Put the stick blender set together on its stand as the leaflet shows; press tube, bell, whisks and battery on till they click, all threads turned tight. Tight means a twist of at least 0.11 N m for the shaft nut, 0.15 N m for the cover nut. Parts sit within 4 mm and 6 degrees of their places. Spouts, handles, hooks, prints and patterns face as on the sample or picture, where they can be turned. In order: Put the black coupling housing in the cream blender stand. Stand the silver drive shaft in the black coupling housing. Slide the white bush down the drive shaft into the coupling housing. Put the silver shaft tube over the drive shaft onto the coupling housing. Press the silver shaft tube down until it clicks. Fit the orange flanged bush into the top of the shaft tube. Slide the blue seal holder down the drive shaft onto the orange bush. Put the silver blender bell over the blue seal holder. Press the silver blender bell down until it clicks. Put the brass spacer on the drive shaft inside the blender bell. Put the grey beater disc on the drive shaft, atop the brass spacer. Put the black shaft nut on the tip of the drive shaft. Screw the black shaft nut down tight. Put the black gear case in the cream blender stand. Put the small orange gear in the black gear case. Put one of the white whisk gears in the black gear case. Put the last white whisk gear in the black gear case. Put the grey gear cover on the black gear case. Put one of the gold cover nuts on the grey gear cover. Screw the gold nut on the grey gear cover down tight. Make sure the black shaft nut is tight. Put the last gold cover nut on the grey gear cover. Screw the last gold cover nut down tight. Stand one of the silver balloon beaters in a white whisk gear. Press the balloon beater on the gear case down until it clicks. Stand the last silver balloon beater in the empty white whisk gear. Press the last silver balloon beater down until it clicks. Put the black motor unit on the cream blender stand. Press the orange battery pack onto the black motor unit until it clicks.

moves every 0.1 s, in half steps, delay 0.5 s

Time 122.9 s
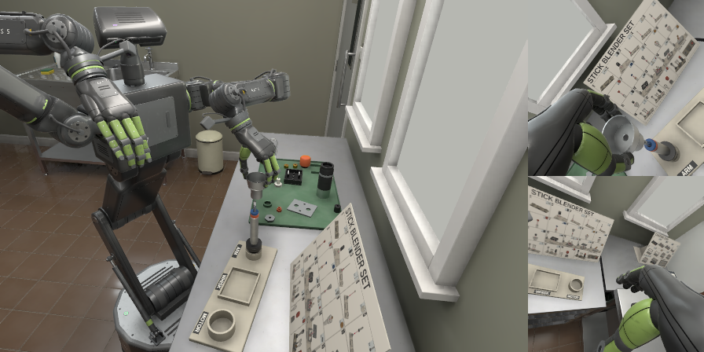C531 R432570391499600500577501436096t515488623i521606624m504606625r487607622l472604602e336524411 L495609428500600501414500550049t516486624i524422625m506422625r490457555l478458551e510567508

hold
hold
L499506504
L497516506
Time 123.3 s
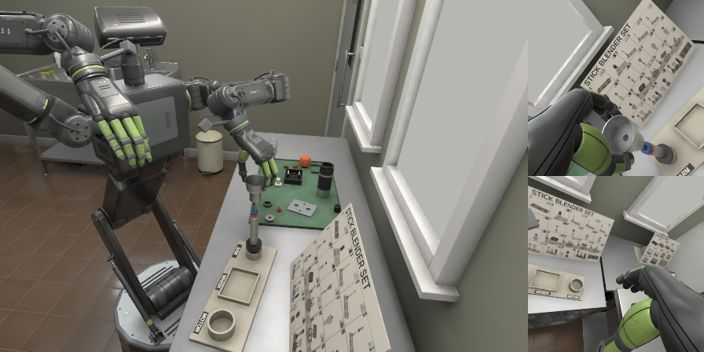C531 R432570392499600500577501436096t515488623i521606624m504606625r487607622l472604602e336524411 L495609428501600501414500551049t516486624i524422625m506422625r490457555l478458551e510567508

L499520507
L500520506t499488499m501505499
L500522506e503508503
L497520506e501506501
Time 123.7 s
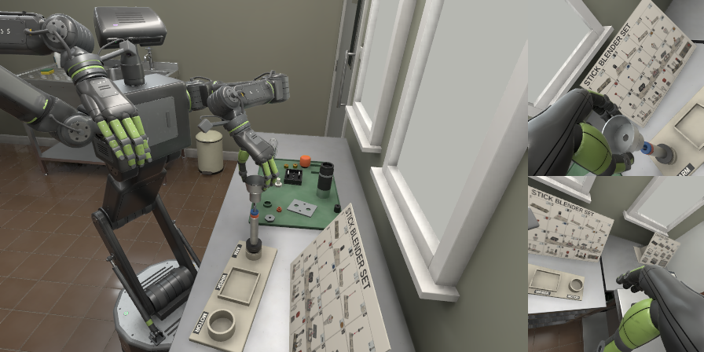C531 R432570391499600500577501436096t515488623i521606624m504606625r487607622l472604602e336524411 L495610427501600501414500551049t516486624i524422625m506422625r490457555l478458551e510567508

L499518507e501506501
L500518506
L499514504
L499514504
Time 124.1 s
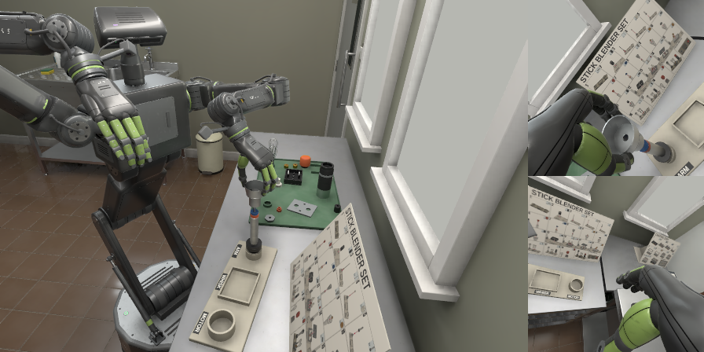C531 R432570391499600500577501436096t515488623i521606624m504606625r487607622l472604602e336524411 L495615428501600501414500551049t515486624i524422625m506422625r490457555l478458551e511570508

L500512503t502488499
L500510503501500501500
L500504503
hold
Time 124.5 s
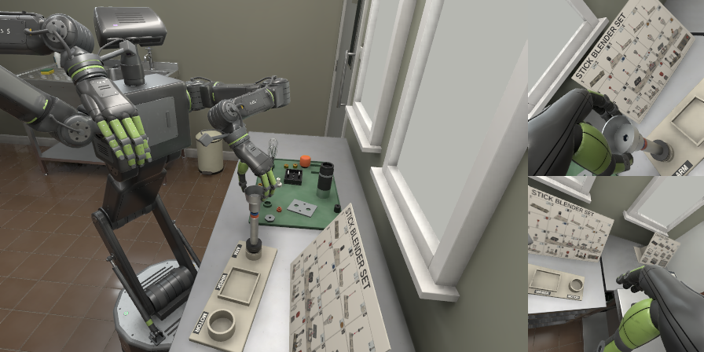C531 R432570391499600500577501436096t515488623i521606624m504606625r487607622l472604602e336524411 L495619429501600501414500551049t514486624i524422625m507422625r490457555l478458551e511571509

hold
hold
hold
L500498506
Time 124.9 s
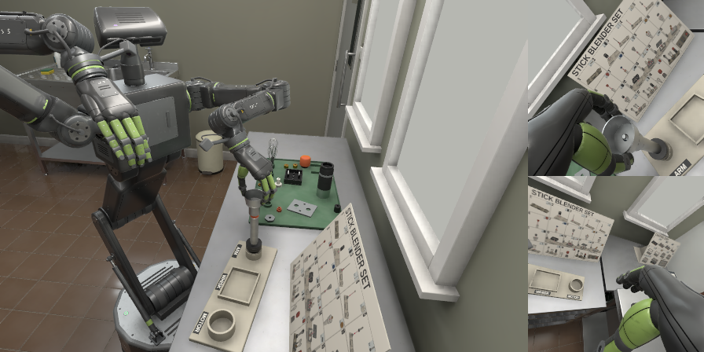C531 R432570391499600500577501436096t515488623i521606624m504606625r487607622l472604602e336524411 L495622429500600502414499551049t515486625i524422625m507422625r490457555l478458551e511573508

hold
L500498506
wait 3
L500506503
L500516503
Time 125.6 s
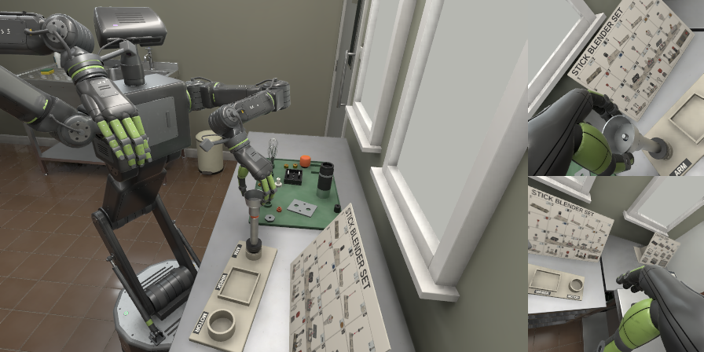C531 R432570391499600500577501436096t515488623i521606624m504606625r487607622l472604602e336524411 L495622429500600502414499551049t515486625i524422625m507422625r490457555l478458551e511573509

L499522504
L499522504
L499518504
L500510503
L500504503
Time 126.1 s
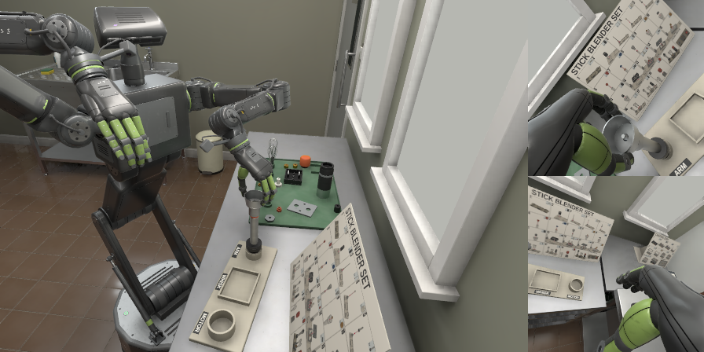C531 R432570391499600500577501436096t515488623i521606624m504606625r487607622l472604602e336524411 L495624429500600502414499551049t515486625i524422625m507422625r490457555l478458551e511574509

hold
hold
L499500504t501490499i499505500
L499498507t501493499i499504499m500503499
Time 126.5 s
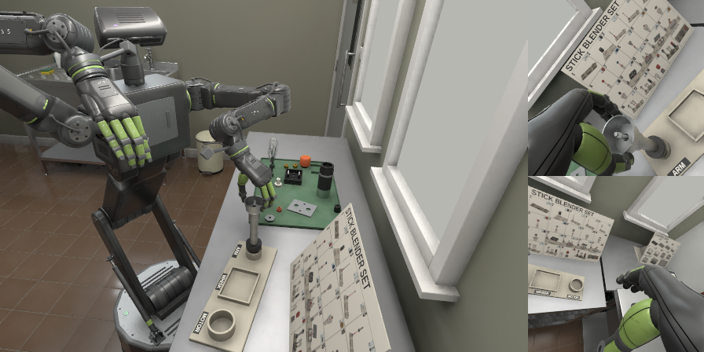C531 R432570391499600500577501436096t515488623i521606624m504606625r487607622l472604602e336524411 L495628429500600501414499551049t516486625i524422625m507422625r490457555l478458551e512576509

Lt500498500i500501500m500501500
Lt500501500i500499500m500499500
Lt500503500i500497500m500497500
L500498503t500505500i500495500m500495500
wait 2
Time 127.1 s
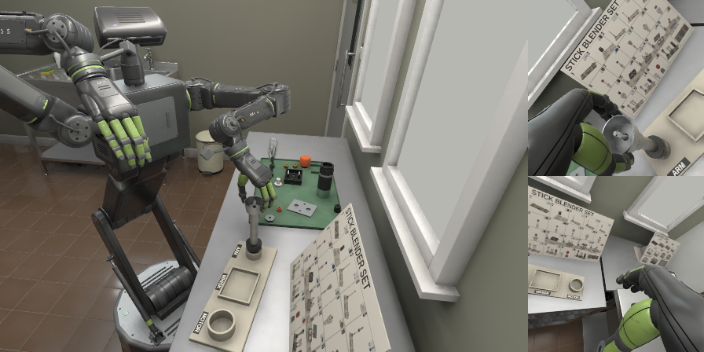C531 R432570391499600500577501436096t515488623i521606624m504606625r487607622l472604602e336524411 L495628430500600502414499551050t516486624i524421625m507421625r490457555l478458551e512576509

Lr500501502l500501501
L500496503t499500500r500502506l501503503
L499486501r500502504l501503504
L499474501499500501500i499500500r500503504l501502506
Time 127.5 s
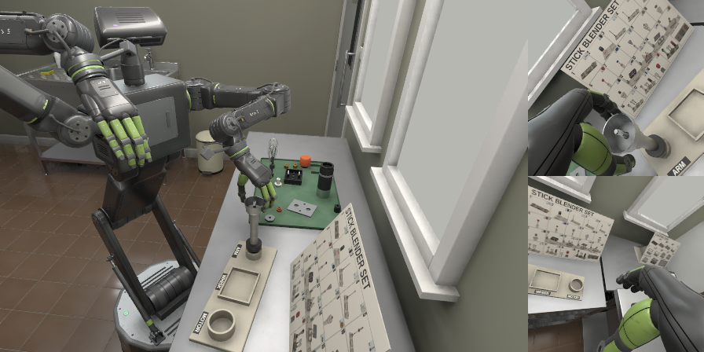C531 R432570392499600500577501436096t515488623i521606624m504606625r487607622l472604602e336524411 L495628430500600502414499551059t516491625i524416625m507417625r490457555l478458551e512576509

L499472501497500503500r500502504
L500474500
Ll500500502
L500494503r500500502
hold
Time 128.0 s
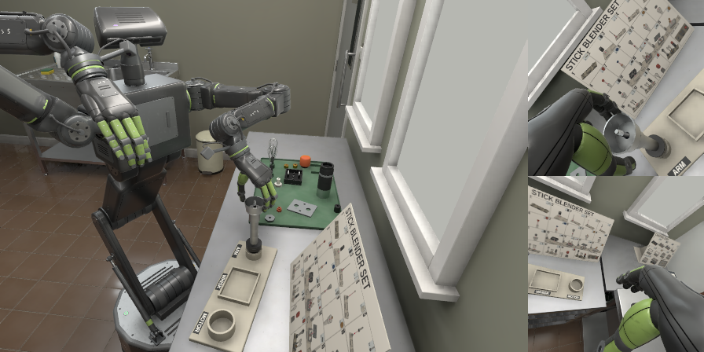C531 R432570391499600500577501436096t515488623i521606624m504606625r487607622l472604602e336524411 L495626430500600502414499551061t515491625i524416625m507416625r490459560l479461554e512575509

Lt500490500i500505500m500505500r500499502l500500501
hold
Lt500496500i500505500m500505500
Lt500497500i500505500m500505500
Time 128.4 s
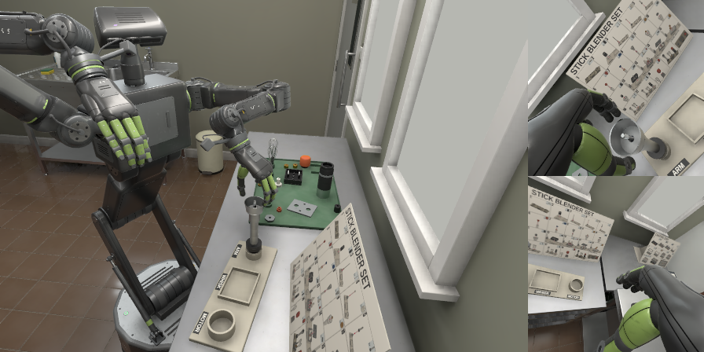C531 R432570391499600500577501436096t515488623i521606624m504606625r487607622l472604602e336524411 L495622429499600501414499551060t515491625i523416625m507416625r490461565l479461559e512574509

Li500505500
Lt500496499i500501500m500501500r500500499l500500499
Lt500499500i500502500m500501500r499500500l501500500
Lt500497500i500502500m500502500r500500499l501500499
L500502503t500501500i501500500m499500500r500500501l500500501
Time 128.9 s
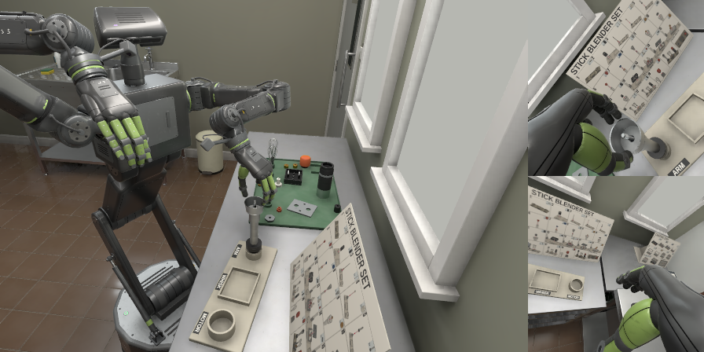C531 R432570392499600500577501436096t515488623i521606624m504606625r487607622l472604602e336524411 L495622429499600501414499551048t515484625i523421625m507421625r490460566l478461560e512574509

L500510503i501500500m500501500
L500516503
L499518504i500501500e501506501
L497526506e501506501
L497532506i499500500
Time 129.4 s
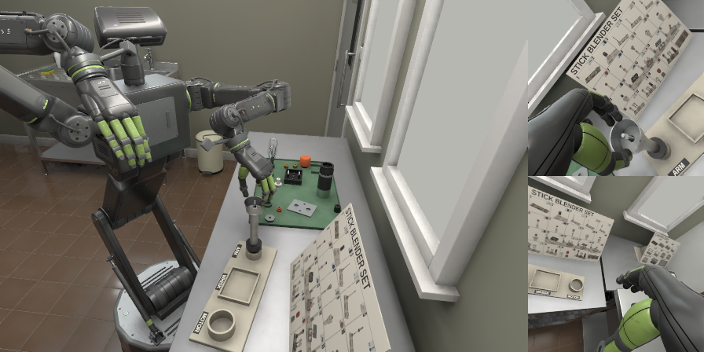C531 R432570391499600500577501436096t515488623i521606624m504606625r487607622l472604602e336524411 L495622429499600501414499551040t515480624i523425625m507425625r490460565l479461559e512574509

L499538504m500500501
L497544506504500504500t500497500i499501500r500500499l501500499
L497548506t501495500i500502500m500502501r500500497l501499498
Ll501500497
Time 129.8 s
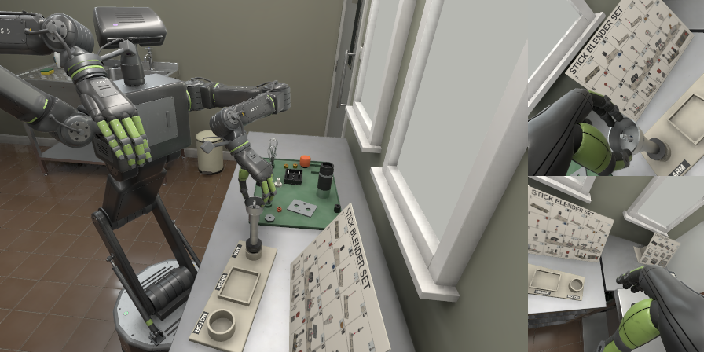C531 R432570392499600500577501436096t515488623i521606624m504606625r487607622l472604602e336524411 L495624429500600499414500551041t515482624i524425625m506425625r490460566l478461560e512575510

Lm500503501r500500497
Lr500500497l500500498
hold
L497546508
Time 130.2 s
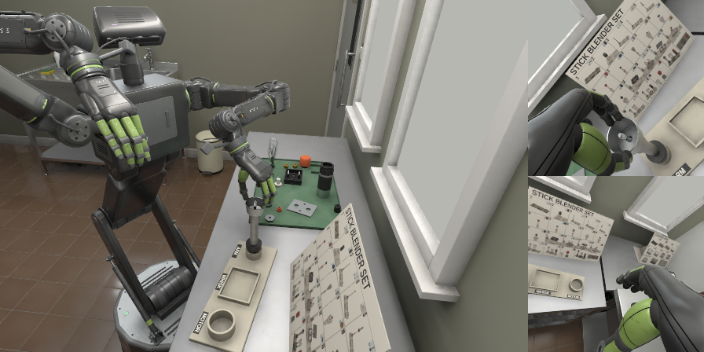C531 R431569392499600500577500436096t515488623i521606624m504606625r487607622l472604602e336524411 L495625429502600497414503550045t514483624i524423625m506423624r490460566l479461560e512575509

L496550510r500499499l500499499
L496552510
hold
hold
L496538507
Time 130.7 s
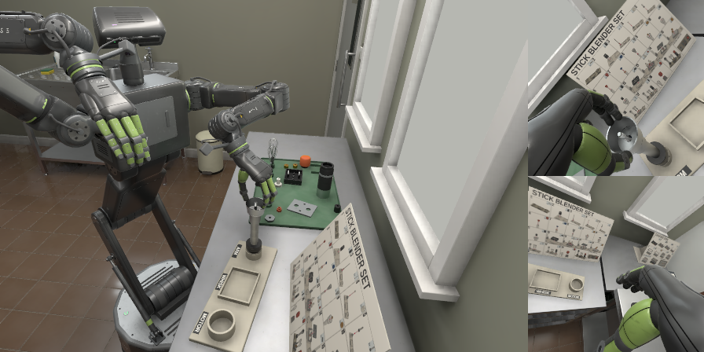C531 R431569392499600500577500436096t515488623i521606624m504606625r487607622l472604602e336524411 L495625428503600496414504550046t515483624i524423625m506423624r490460562l479461556e512575509

L496526507
L497514506
L499500507
L497486506
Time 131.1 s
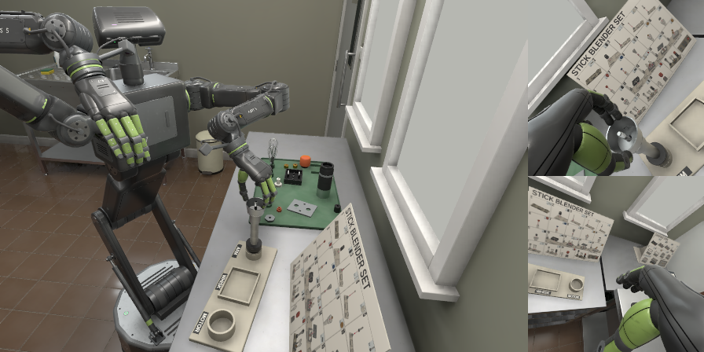C531 R431569392499600500577500436096t515488623i521606624m504606625r487607622l472604602e336524411 L495625428503600496414505550046t515483624i524422625m506422624r490459561l479460555e512576509

L499476504
L497468503t500502500i500500501m500499500r500501505l500501504
L497470506i500499500m500499500
L499480504l501501503
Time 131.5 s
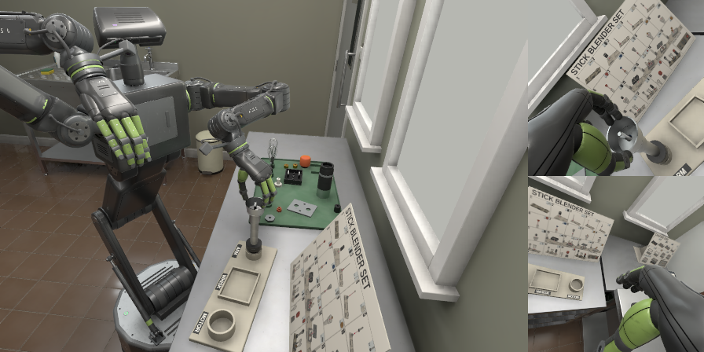C531 R432570392499600500577501436096t515488623i521606624m504606625r487607622l472604602e336524411 L495624429501600498414502551045t515483624i524423625m506423624r490459561l479460555e512575509

Ll500500501
hold
L500498503
Lt499503501i499496502m500503499
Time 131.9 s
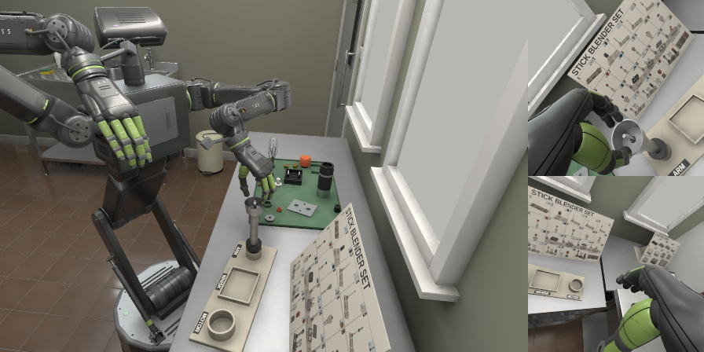C531 R432570391499600500577501436096t515488623i521606624m504606625r487607622l472604602e336524411 L495620429499600500414499551039t516479624i524425626m506425625r490460564l479461557e511572509

Lt499511501i497487502m499516489
Lt500517501i496477500m499529470
Lt501523499i495478498m500526459
Li494483497m501514464
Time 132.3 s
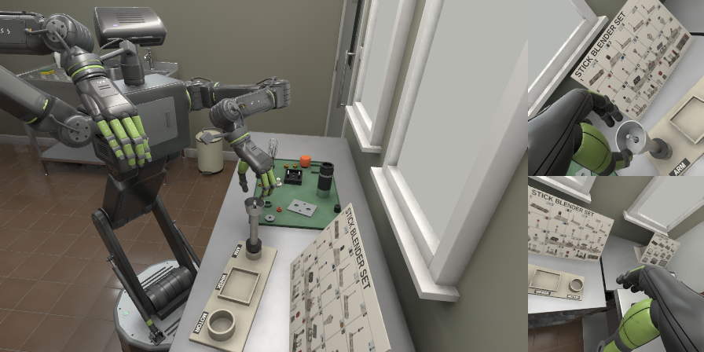C531 R432570391499600500577501436096t515488623i521606624m504606625r487607622l472604602e336524411 L495618429499600500414499551041t515481624i524425625m506425625r490460566l478461559e511572510

Lm501504482
Lt500507499m501502493
Lm500500496
L501500504500502500500t499495500i499504501
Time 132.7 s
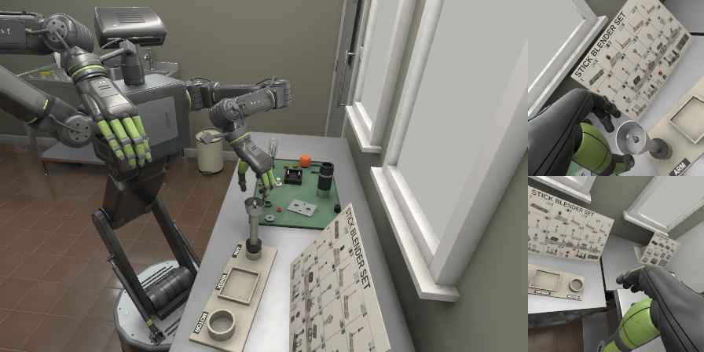C531 R432570392499600500577501436096t515488623i521606624m504606625r487607622l472604602e336524411 L495618429499600500414499551052t515495626i521407627m505449604r490460566l478461559e511572510

L507504513500512500500t500487501i500511502
L517510523500526500500t500487500i500512501
L523510531500534500500t500489496i500513496
L524510535500538500500t500489489i500511491
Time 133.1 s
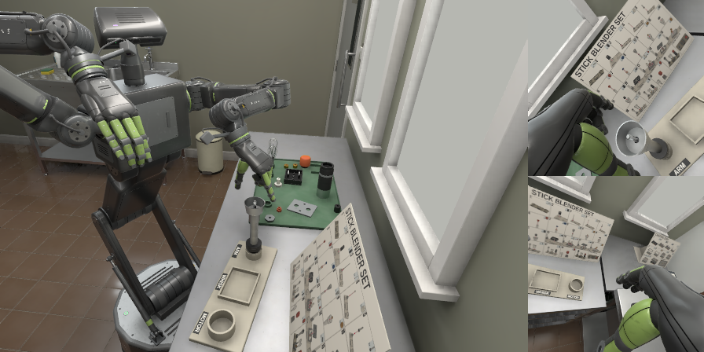C531 R432570391499600500577501436096t515488623i521606624m504606625r487607622l472604602e336524411 L495618429499600500414499551069t515510624i516395624m506458577r490460566l478461559e511572510

L521508535499538501500t501488484i501513483
L520508534499536501500t501491486i501511486
L520508534500536500500t501489492i501510492
L520506534500538500500t501490497i501509498
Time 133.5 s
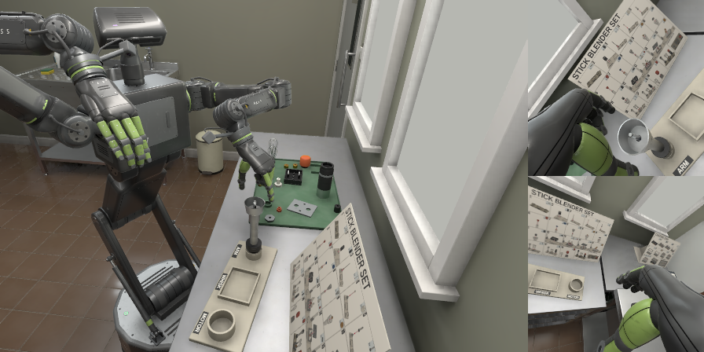C531 R432570391499600500577501436096t515488623i521606624m504606625r487607622l472604602e336524411 L497620432499600501421499561051t515498624i515407626m506457574r490460566l478461559e514574518

L520506534500538500500t499498499i500503499
L519508535500538500500t499501499i500503499m500500498r500499498l501500499e499508555
L519508535500538500500t500500499i500502500m500499500r499500500l501500500e497506557
L519506535500538500500t501498500r500500501
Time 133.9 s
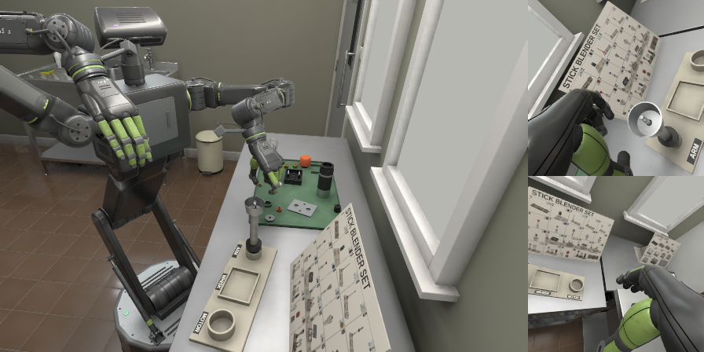C531 R432570392499600500577501436096t515488623i521606624m504606625r487607622l472604602e336524411 L502622439498600501441499581029t517484608i516424608m506457574r490460566l478461559e517578533

L517506534500538500500t501496500m500500501l500500501
L516506532500536500500t500499500i500501499
L516508532500538500500t500499500i501503499m500500498r500500498l500500498
L516506532500538500500t500501500i500501500m501500500r499500500l500501500
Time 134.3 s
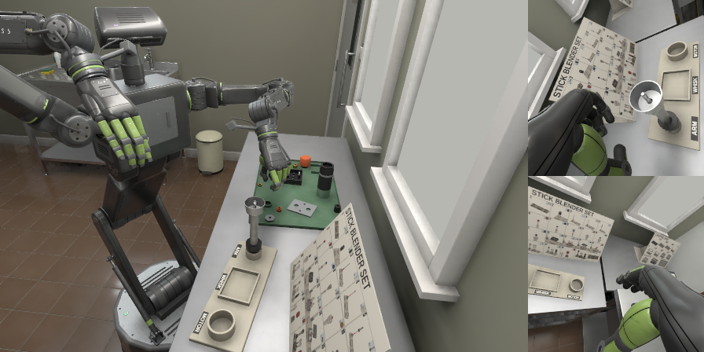C531 R432570392499600500577501436096t515488623i521606624m504606625r487607622l472604602e336524411 L506624446499600501467499594021t516479606i517430607m506457573r490460565l479461559e517580545

L516508532500538500500t500499500i500502500m500500499r500500498l500500499
L514508534500538500500i500500501m500500501r500500501l500500501
L514508534500538500500t500498500i500501500m500500499r500499499l500499499
L514506534500538500500i500499500m500500501r500500501l500500501
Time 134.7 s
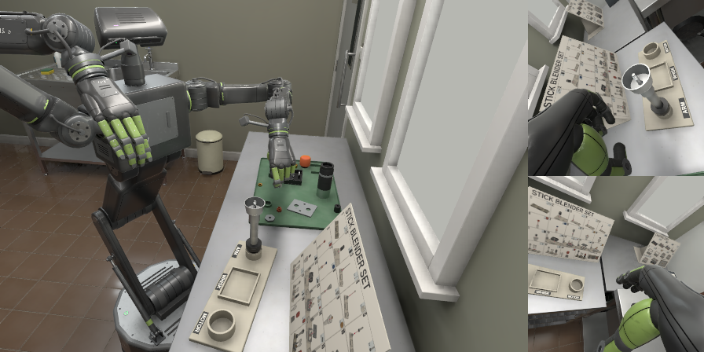C531 R432570392499600500577501436096t515488623i521606624m504606625r487607622l472604602e336524411 L510626453499600501495499600017t517476606i517432607m506456574r490460566l479461560e516583553

L513506532500538500500
L511508531499538499500
L510508532500538500500e500502500
L511508534500538500500
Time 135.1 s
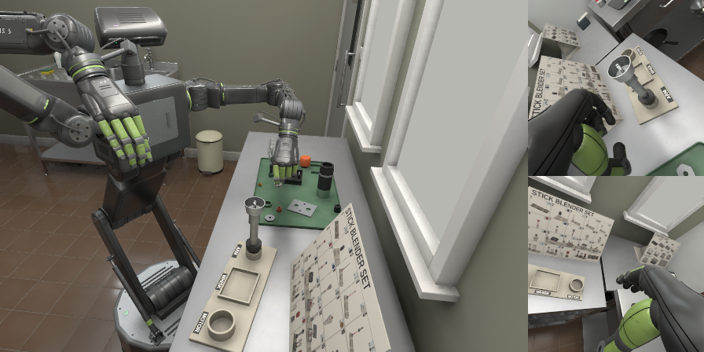C531 R432570392499600500577501436096t515488623i521606624m504606625r487607622l472604602e336524411 L514627460498600501523500597015t517475606i517433608m506456573r490460565l479461559e515586558

L511506534500536500500
L509508534501538499500
L509508534501538499500
L509510534500538500500
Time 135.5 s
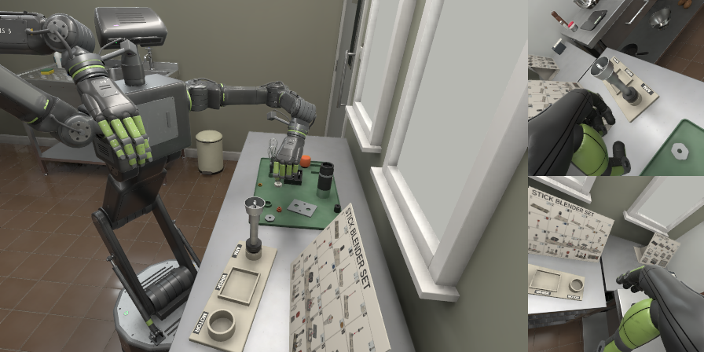C531 R432570392499600500577501436096t515488623i521606624m504606625r487607622l472604602e336524411 L517629467499600500550500587015t517474606i517432607m506456574r490460566l478461560e515588559

L507510533500536500500
L506508534500538500500
L504508535501538499500
L504510535501536499500
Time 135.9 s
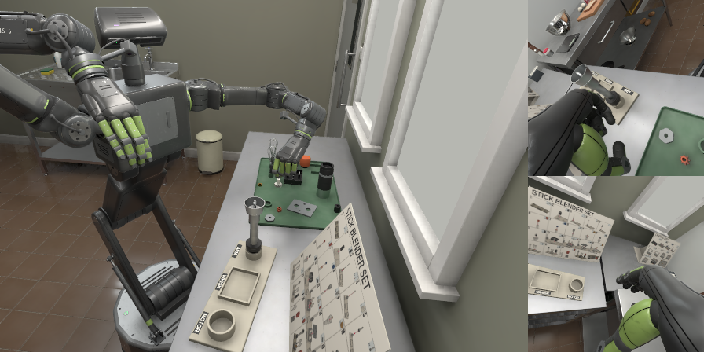C531 R432570392499600500577501436096t515488623i521606624m504606625r487607622l472604602e336524411 L520631475499600501573500569015t517474606i517432607m506456574r490460566l478461560e515589558

L504510535500536500500e503498492
L504510535500538500500e503496492
L503510534501538499500
L500512534501536499500
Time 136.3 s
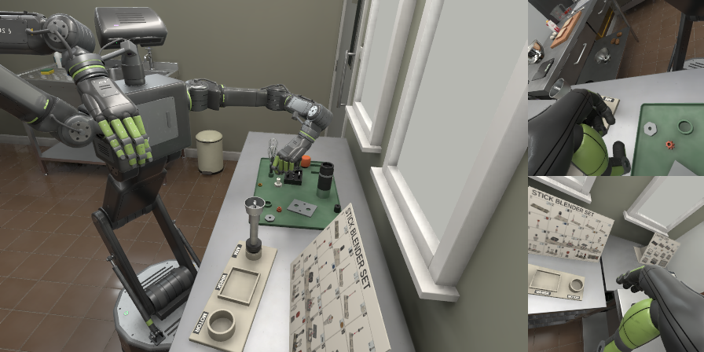C531 R432570392499600500577501436096t515488623i521606624m504606625r487607622l472604602e336524411 L522634482499600500589501546015t517474606i517432607m506456574r490460566l478461560e515590557

L499512535500536500500
L497512537500538500500
L494512537500538500500
L494512537503538500500
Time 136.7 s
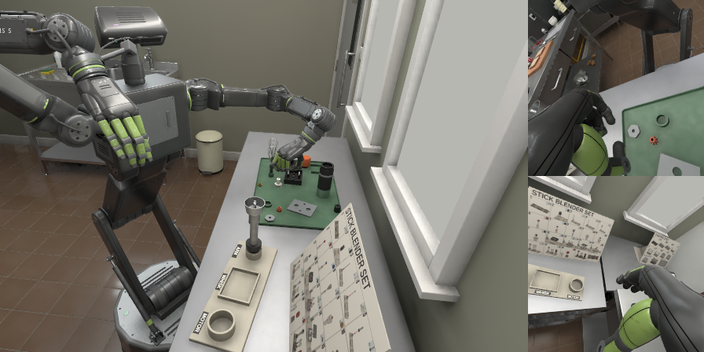C531 R432570392499600500577501436096t515488623i521606624m504606625r487607622l472604602e336524411 L523636490499600500598501519015t517474606i517432607m506456574r490460566l478461560e515590556

L494514537503536500500e500486506
L493514535500536500500e500482508
L490512535500538500500e497482514
L489514537500538500500e496490516
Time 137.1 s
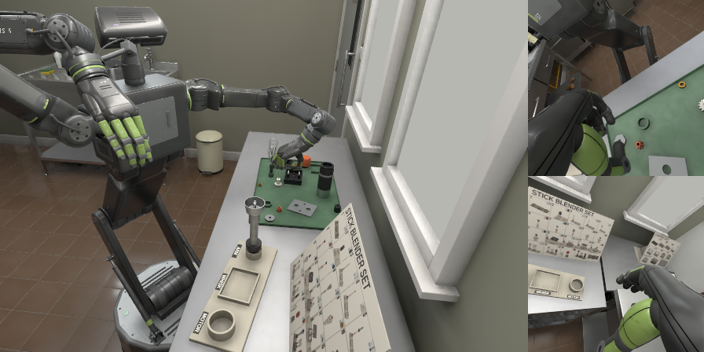C531 R432570392499600500577501436096t515488623i521606624m504606625r487607622l472604602e336524411 L523639497499600500600501490015t517474606i517432607m506456574r490460566l478461560e515591557

L486516537500536500500e496494516
L483518537500536500500e496494516
L483516534500538500500e496488516
L482518535500536500500
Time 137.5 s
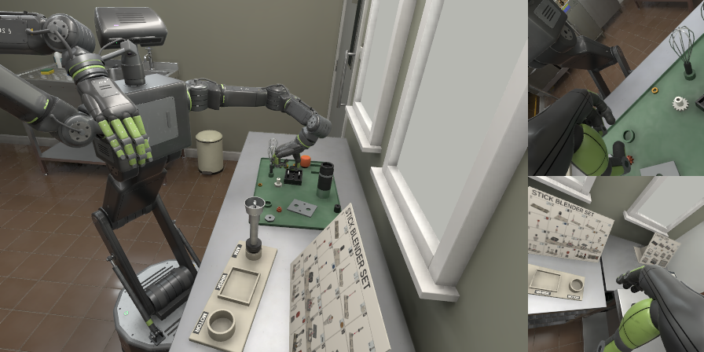C531 R432570392499600500577501436096t515488623i521606624m504606625r487607622l472604602e336524411 L522643505499600500593501463015t517474606i517432607m506456574r490460566l478461560e514588559

L477518534500536500500
L476520535501538499500
L473522535501538499500
L472522534500536500500
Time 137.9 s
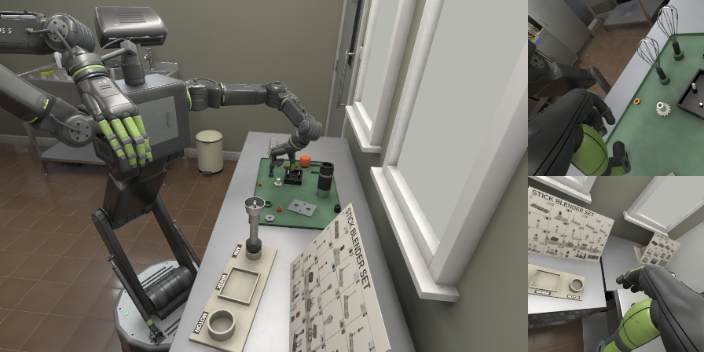C531 R432570392499600500577501436096t515488623i521606624m504606625r487607622l472604602e336524411 L519647513499600500579501438015t517474606i517432607m506456574r490460566l478461560e513587563

L470524533500536500500
L468526533500536500500
L465530530500536500500
L462534530500538500500
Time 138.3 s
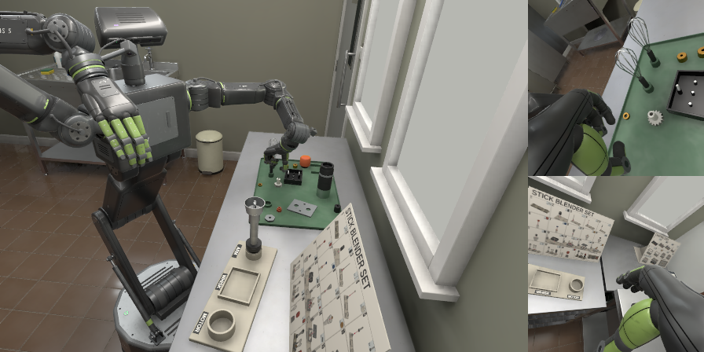C531 R432570392499600500577501436096t515488623i521606624m504606625r487607622l472604602e336524411 L515652521500600500558500418015t517474606i517432607m506456574r490460566l478461560e511587568

L463540528500536500500
L465544524501534501500
L473544513500530500500
L486536503500522500500e506508489
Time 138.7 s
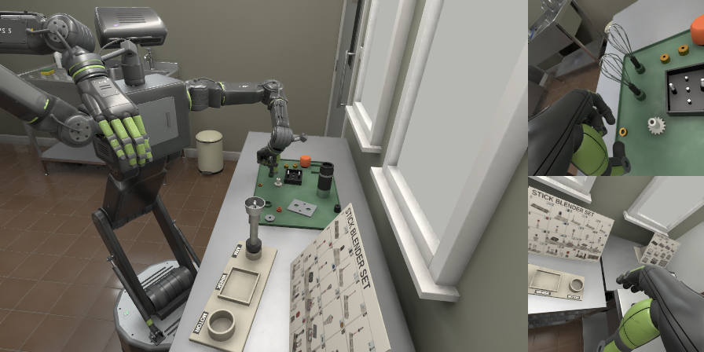C531 R432570392499600500577501436096t515488623i521606624m504606625r487607622l472604602e336524411 L508658528500600500533500406015t517474606i517432607m506456574r490460566l478461560e509589573

L494522500500512500500
hold
hold
hold
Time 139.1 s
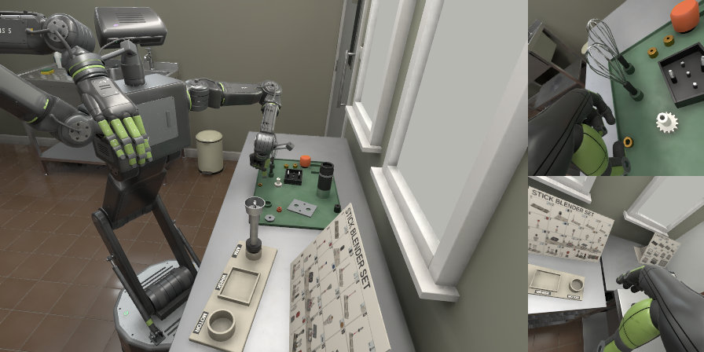C531 R432570392499600500577501436096t515488623i521606624m504606625r487607622l472604602e336524411 L501667534499600500506500400015t517474606i517432607m506456574r490460566l478461560e507592575

hold
hold
L499498499
hold
